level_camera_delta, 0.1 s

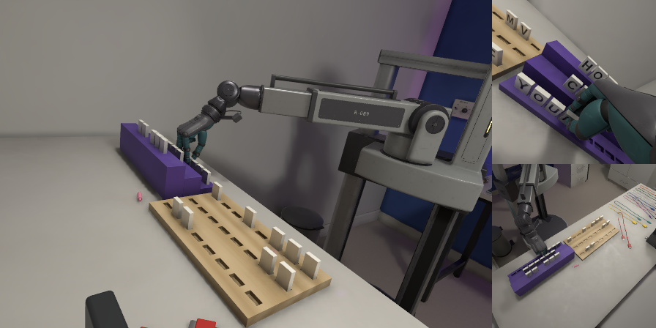R -118 326 906, -3 100 -3, -80 -4 -60, 5, tips 15 36 122, 24 56 122, 6 56 123, -8 29 64, -17 31 57. Base. Camera 1200, 6 33 94, 99 -17 0

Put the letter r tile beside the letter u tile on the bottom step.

R501502500494500508495t501505498i500499499m500498499r499500499l500499501
